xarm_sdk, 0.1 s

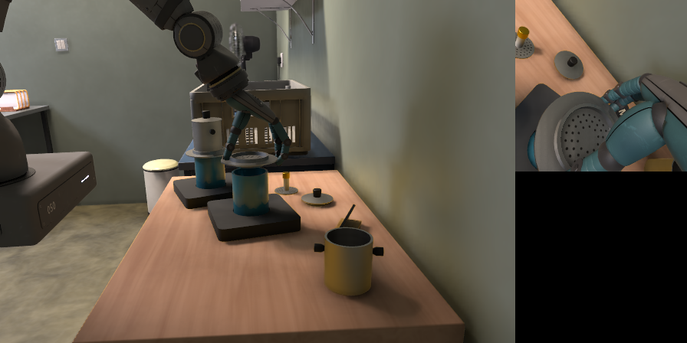R 499 20 118, -13 0 -99, 99 5 -13, 77, tips 12 -8 104, 18 82 105, 3 81 105. Base. Camera 457 -654 282, 7 96 -27, 100 -8 -3
arm.set_servo_cartesian([498.6, 20.2, 117.7, -172.5, -0.4, 92.7])
arm.set_gripper_position(809)
arm.move_thumb(12.4, -7.5, 104.1)
arm.move_index(18.1, 82.5, 105.3)
arm.move_middle(3.4, 81.2, 105.1)
base.move(0.0, 0.0, 0.0)

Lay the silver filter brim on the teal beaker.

arm.set_servo_cartesian([498.5, 19.7, 116.4, -172.7, -0.6, 92.7])
arm.set_gripper_position(652)
arm.move_thumb(12.0, 2.3, 106.6)
arm.move_index(17.7, 76.0, 106.5)
arm.move_middle(3.5, 79.0, 105.5)
base.move(-0.1, 0.1, 0.0)
